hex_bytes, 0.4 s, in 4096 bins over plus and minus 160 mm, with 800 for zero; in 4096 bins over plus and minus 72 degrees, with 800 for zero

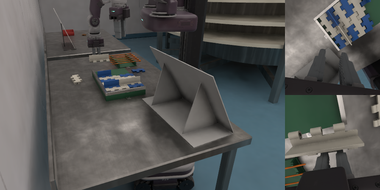R -285 412 1359, 0 100 1, -95 0 -31, 18. L -102 209 1050, 1 100 1, 42 -1 91, 30. Base. Camera 520, 0 44 90, 100 0 0

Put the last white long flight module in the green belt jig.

C6647A8168028007BDFFF800800800800800800AF1800800800
